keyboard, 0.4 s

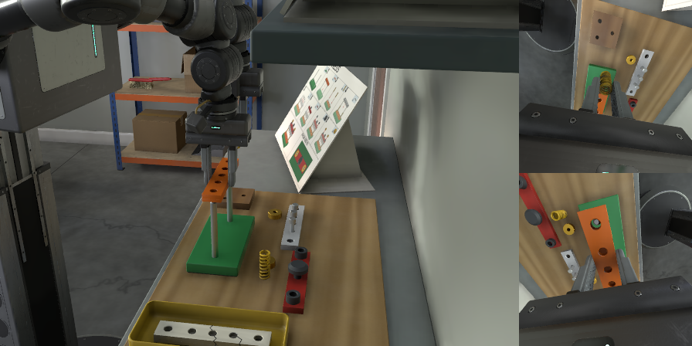R -71 418 931, 0 100 0, -99 0 14, 34. L -49 370 1080, 0 100 0, 99 0 -15, 19. Base. Camera 588, 0 40 92, 100 -1 0

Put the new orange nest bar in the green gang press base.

R> a1 f25 e1 x8 L> x4
